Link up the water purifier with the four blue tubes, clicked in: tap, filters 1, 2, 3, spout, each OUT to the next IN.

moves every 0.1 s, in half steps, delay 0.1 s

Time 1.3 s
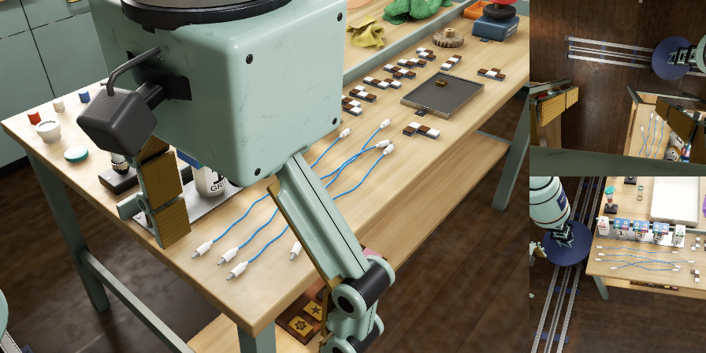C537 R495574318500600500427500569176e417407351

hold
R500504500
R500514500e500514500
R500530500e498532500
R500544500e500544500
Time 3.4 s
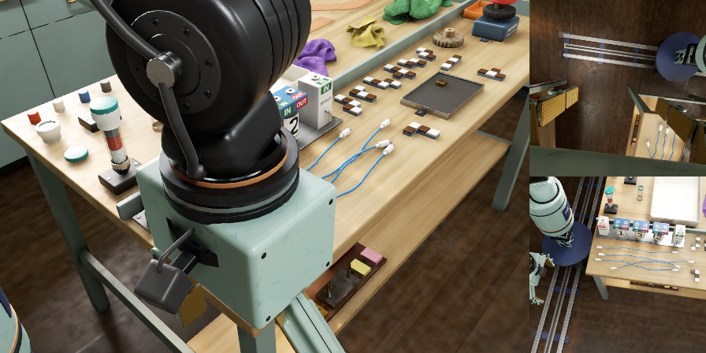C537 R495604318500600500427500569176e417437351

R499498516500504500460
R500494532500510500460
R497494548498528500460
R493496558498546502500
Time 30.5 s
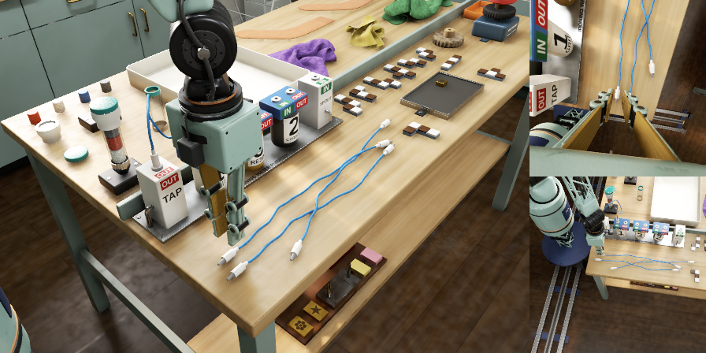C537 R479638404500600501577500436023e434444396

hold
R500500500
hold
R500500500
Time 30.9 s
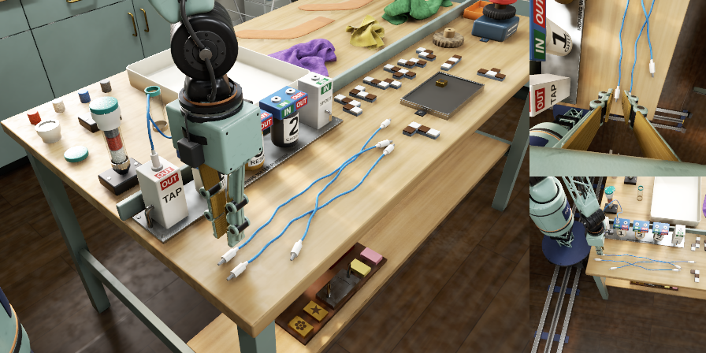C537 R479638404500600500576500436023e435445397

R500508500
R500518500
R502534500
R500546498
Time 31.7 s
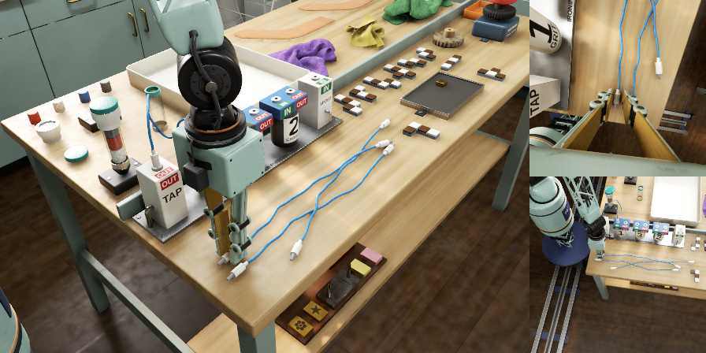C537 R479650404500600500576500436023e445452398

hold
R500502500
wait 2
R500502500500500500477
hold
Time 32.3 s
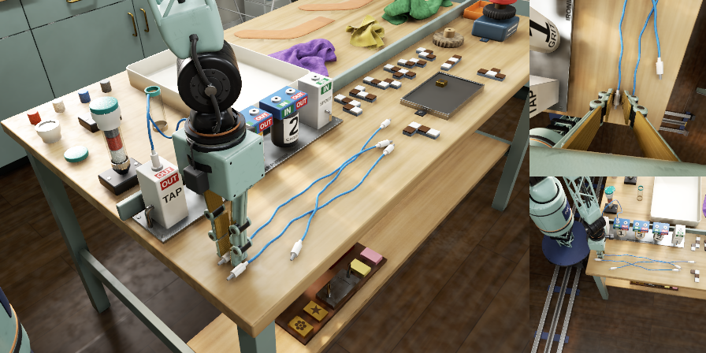C537 R479651404500600500577500436023e446453398

hold
hold
R500500500
hold
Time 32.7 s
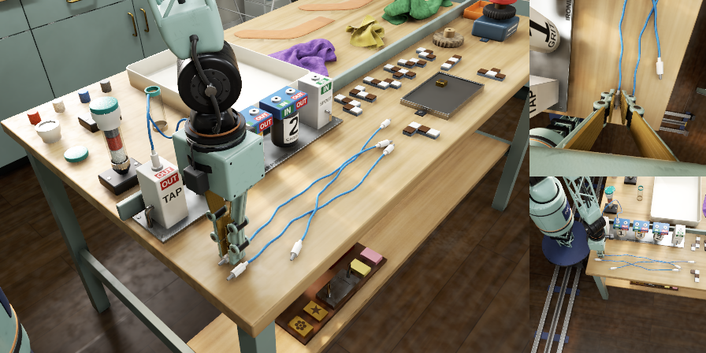C537 R479651404500600500576500436012e446453398

hold
hold
R500484500
R500470500502498500500
R498462500508496502500
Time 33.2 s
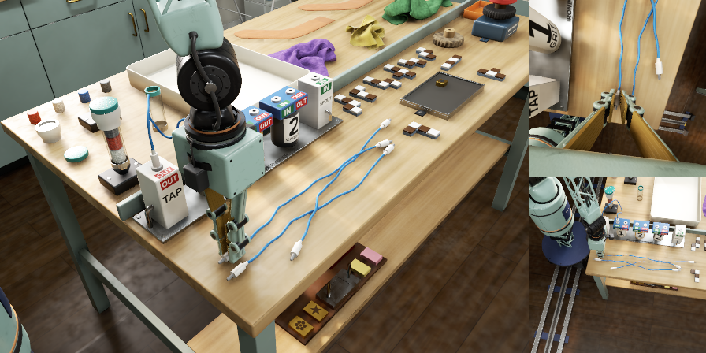C537 R479648404500600500577500436012e445452398

R500466502514492501500
R500470502516488503500
R500472502518488503500
R500474502522488503500
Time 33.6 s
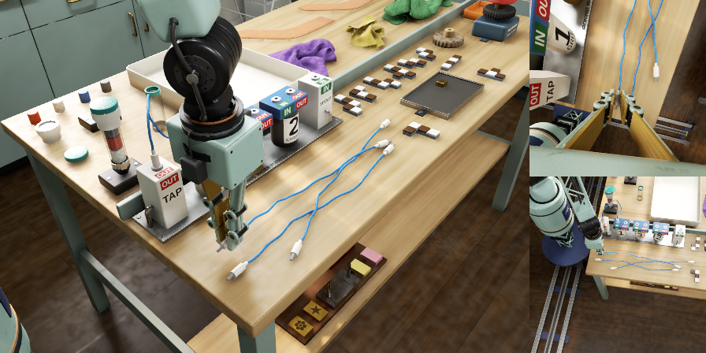C537 R479641404499600509581506442012e439447393

R500470504526484501500
R502466506530480502500
R503458510536476504500
R503452516544472503500
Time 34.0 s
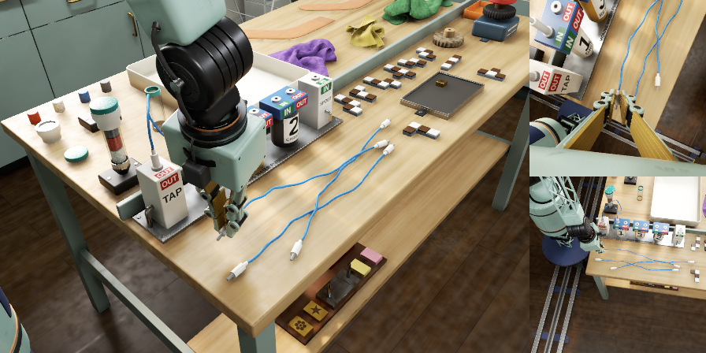C537 R479634405495596527588517455012e436445384

R501448522548470503500
R504448528552468503500
R502454534552466505500
R500460536552466507500
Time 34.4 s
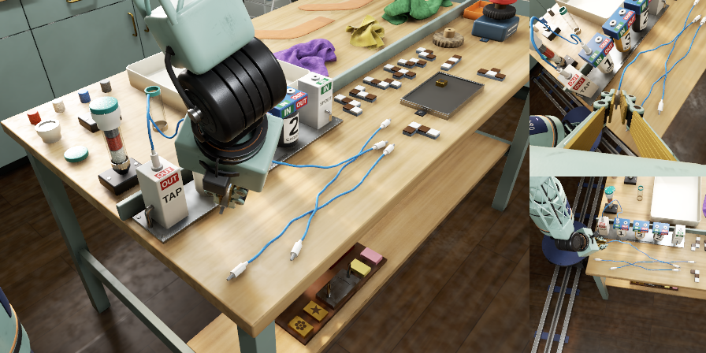C537 R480623411484582555595528484012e439447372

R500464542552468507500
R501468546554468505500
R499472552554468505500
R499478554552468507500
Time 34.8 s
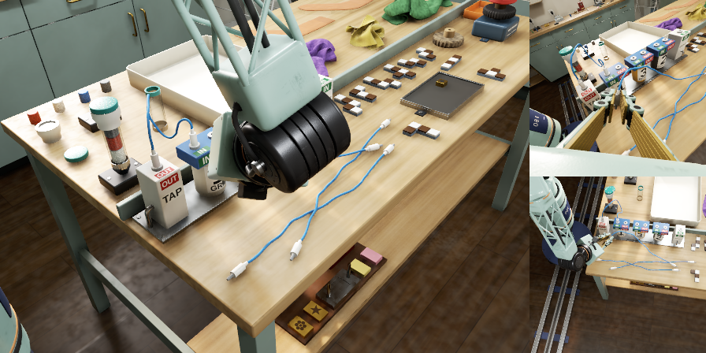C537 R480615420466558574593530520012e453459366

R495484558552468507500
R493488560552468507500
R491494561552468507500
R488498563552468507500
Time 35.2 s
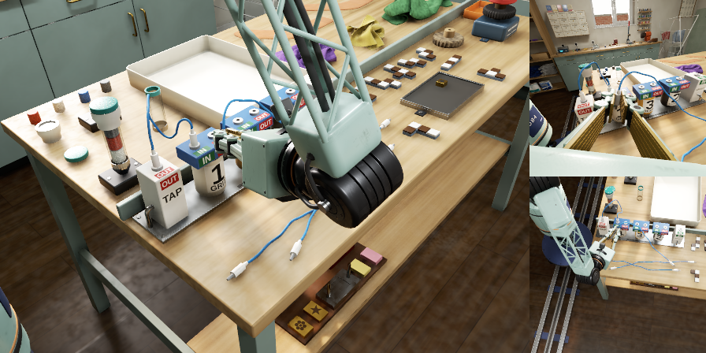C537 R479611433445529578583520552012e471478370

R484504563548470507500
R480508563543474508500
R475510559530484506500
R473512550514494503500
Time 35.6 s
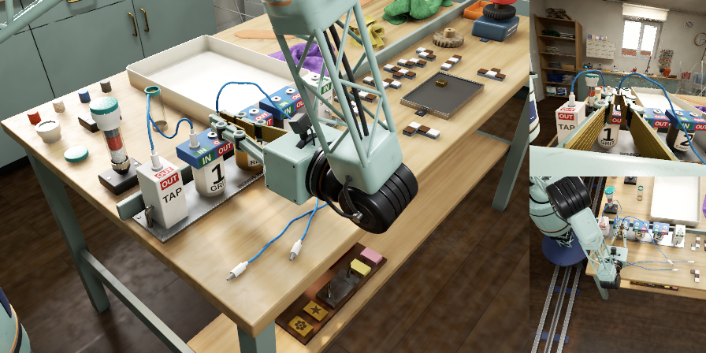C537 R476611447428503569569501572012e487500385

R476508531
R485508517
R492504506
hold
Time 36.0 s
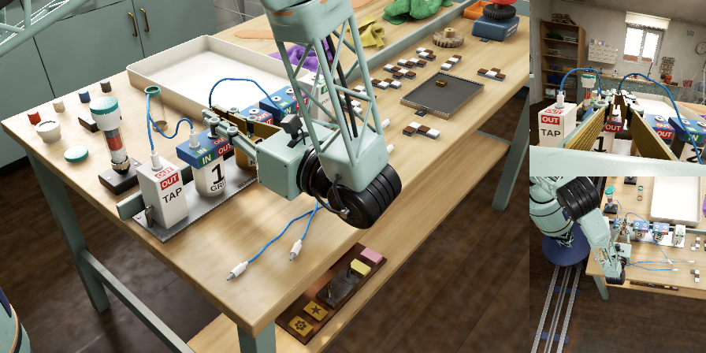C537 R473613453427499569569499573012e489504392

hold
hold
R500504500
R500508500
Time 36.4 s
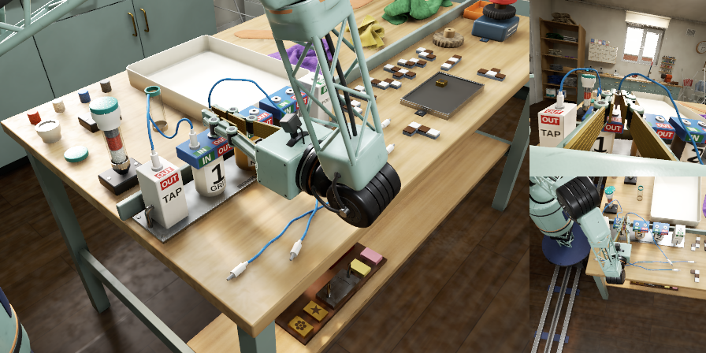C537 R472613453427500568568500573012e488504392

R500512500
R500512500
R500512500
R500512500500500500500
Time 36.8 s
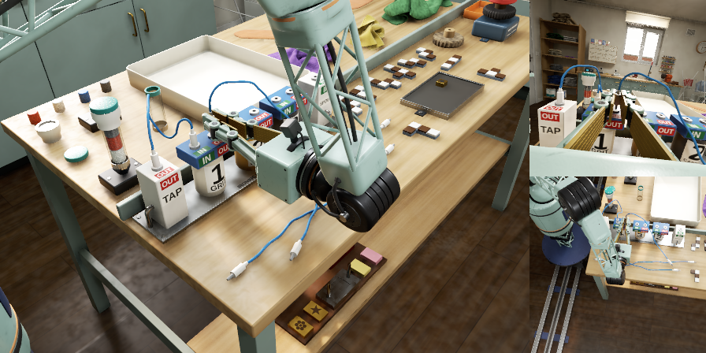C537 R472615453427500568568500573012e490506392

R500508500
hold
hold
R500510500
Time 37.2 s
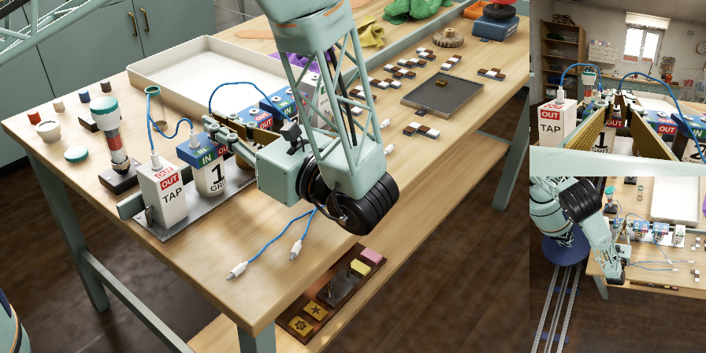C537 R472616453427499568568500573012e490507392

R500518500
R500522500
R500522500
R500524502
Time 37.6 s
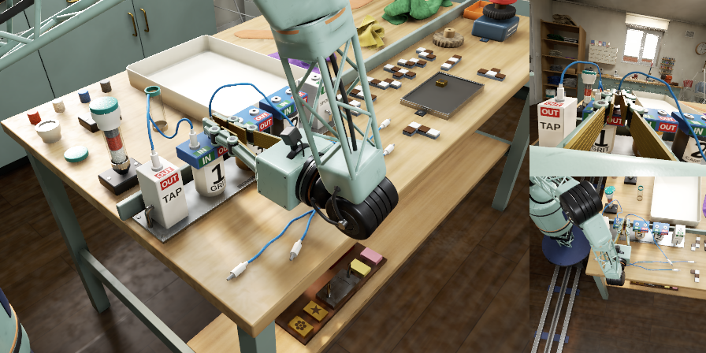C537 R472618453427498568568499573012e491509392

R500524502
R500520502
R500522502
hold
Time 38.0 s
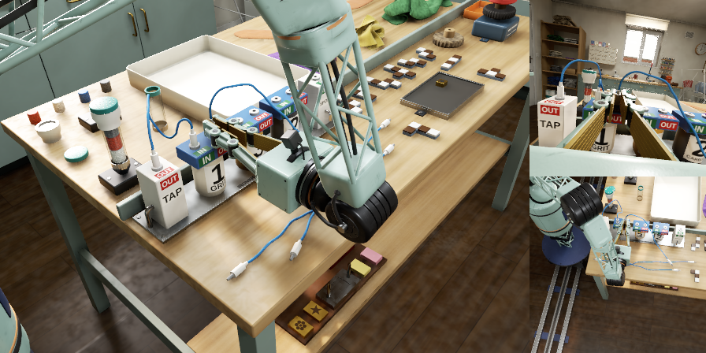C537 R472619453427497568568500573012e492511392

hold
hold
R500512502
R500504502
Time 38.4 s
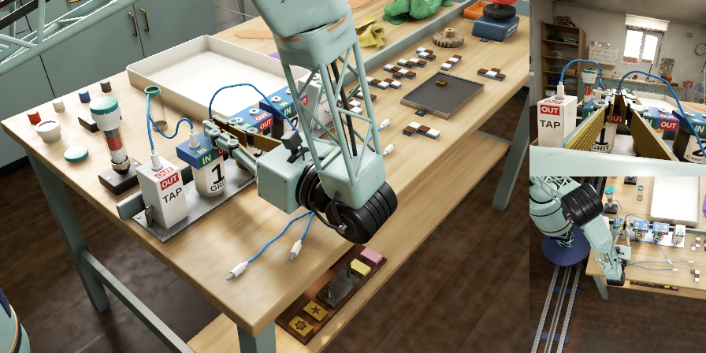C537 R472619453427497568568500573012e492511392

R500500500
R502496500
R502494500
hold
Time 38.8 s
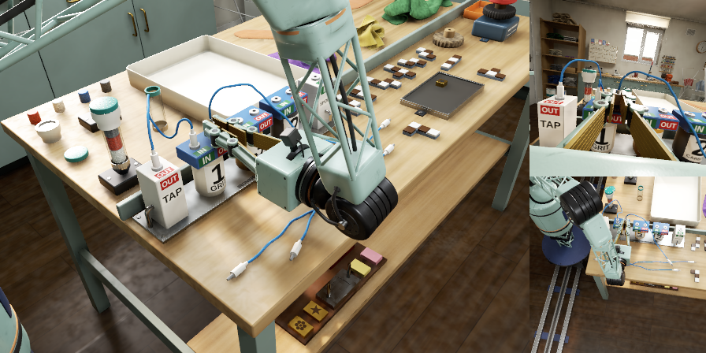C537 R472619453427499568568500573012e491509392

hold
R502496500502500502511
hold
R502498500500500500500
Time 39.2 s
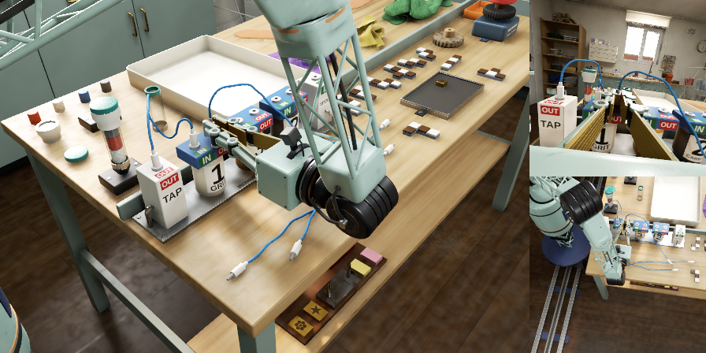C537 R472619453427499568568500573013e491509393

hold
hold
hold
hold
R512500491
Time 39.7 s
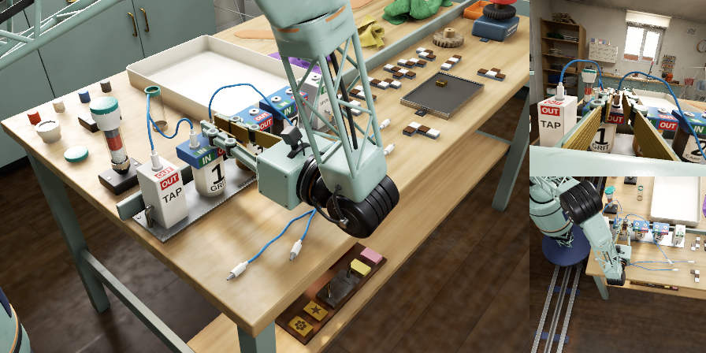C537 R472618453427500568568500573023e491509393

R527498480500500498500
R555496477495494484500
R575494482490486469500
R582494495488480459500
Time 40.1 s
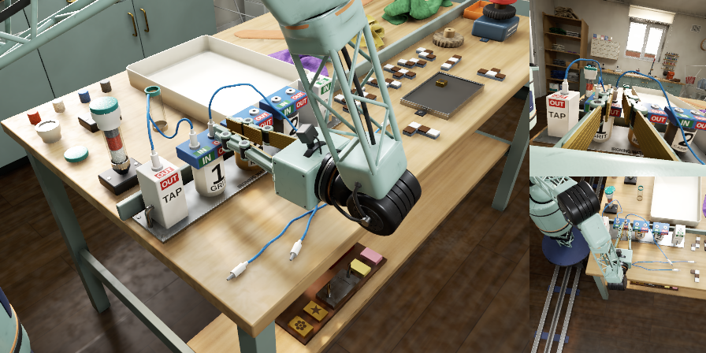C537 R481618449425507566566497575023e491508390

R579496510485478453500
R575500524485480451500
R576502532485480451500
R574506536483480451500
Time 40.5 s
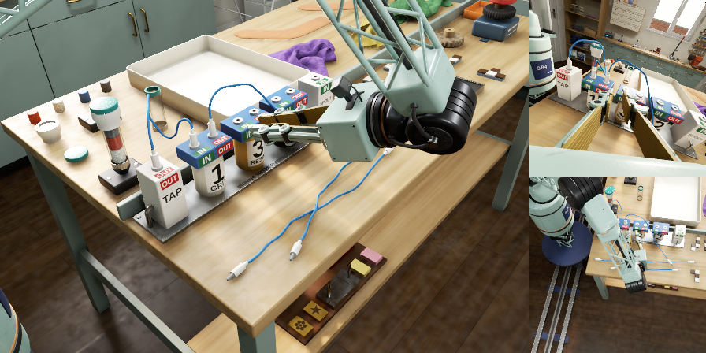C537 R498617451423539551549485586023e485498398

R572508540483480449500
R569510542485480447500
R571514544485480447500
R569514546485480447500
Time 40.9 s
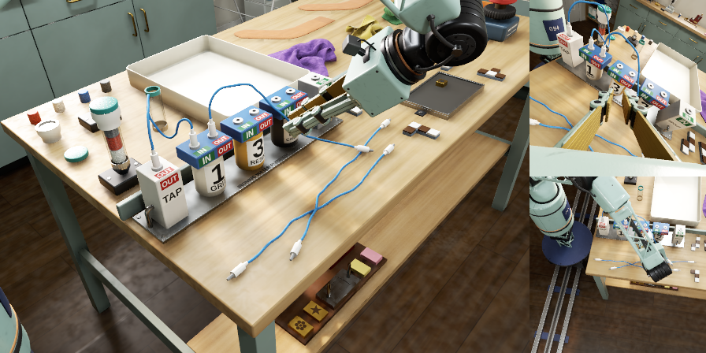C537 R514619460436569533528482594023e478490410

R569518548485480447500
R565520546483480447500
R565524548483480445500
R565526546485478445500
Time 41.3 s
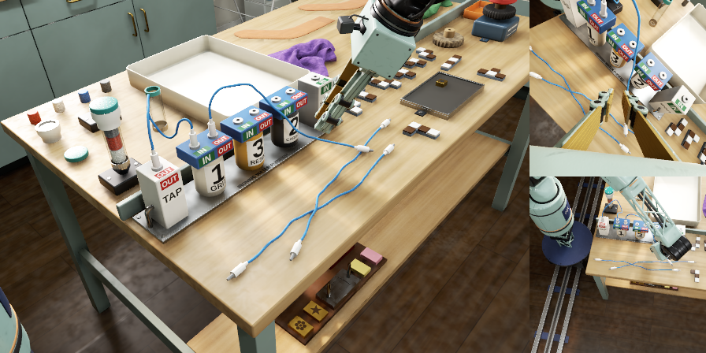C537 R529624469461591515507486599023e470483423

R563528545485478447500
R559534543487482451500
R554536541490486459500
R544536530495492474500
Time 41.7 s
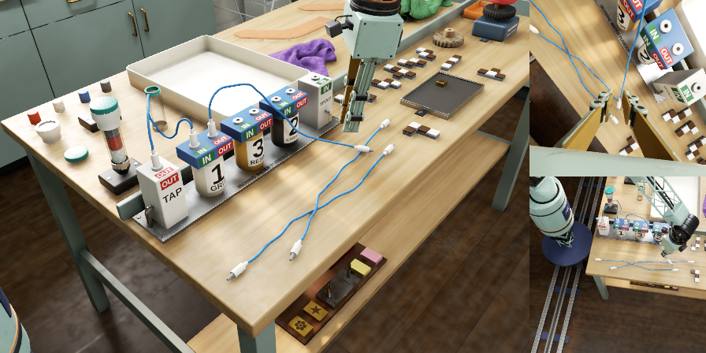C537 R542631478491600502489497599023e462479435

R533534522
R521522511
R508512506500500496500
hold
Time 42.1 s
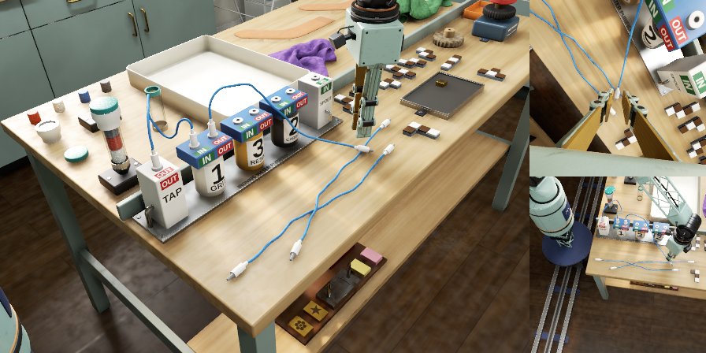C537 R548637482498600500486500599023e463484440

hold
hold
R500510500
R500522500
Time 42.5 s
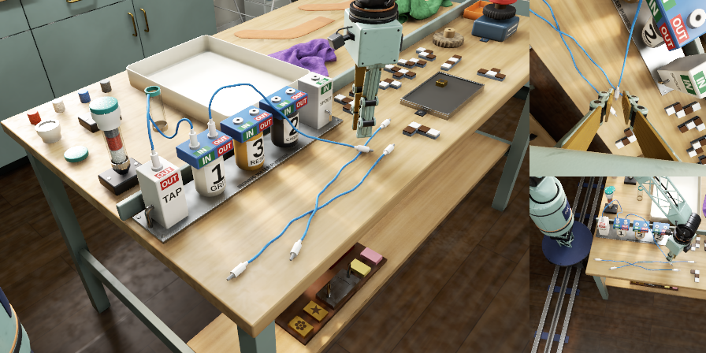C537 R548637482500600500486500599023e463483440

R500538500
R500546500500498498500
R502546500
R500536500
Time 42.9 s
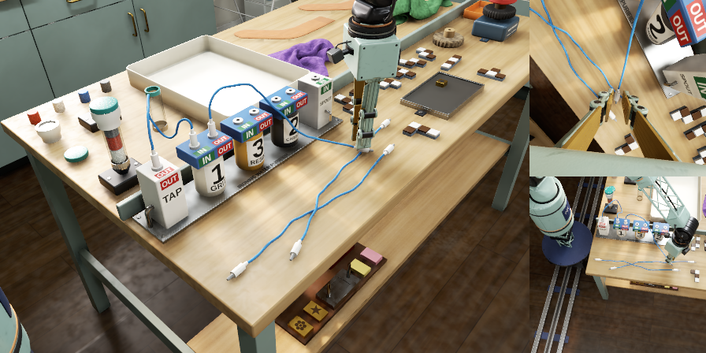C537 R549645482500600500486500599023e465487441

R500522500
R500510502
hold
R500504500
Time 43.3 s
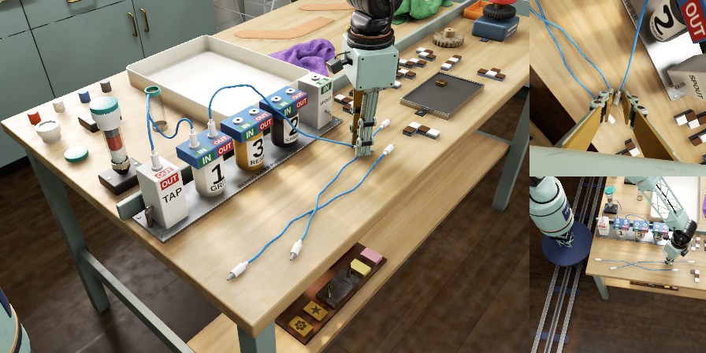C537 R549649482500600500486500599023e467490442

hold
hold
hold
R500502500500500500490
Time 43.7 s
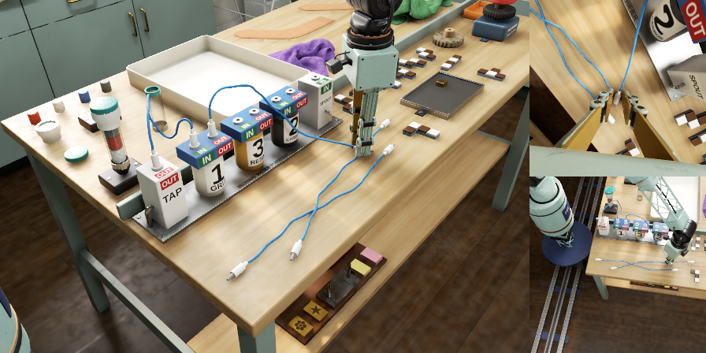C537 R549649482501600500486500599023e467490442

R500502500500500500490
R500502500500500500490
R500502500500500500491
R500502500500500500493
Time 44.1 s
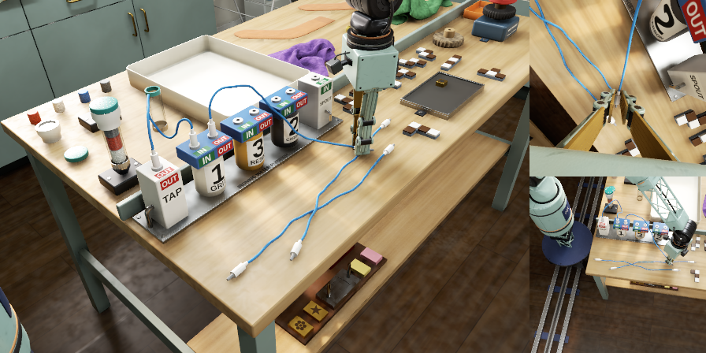C537 R549650482501600500486500599013e467490442

R500502500500500500493
R500502500500500500493
hold
hold
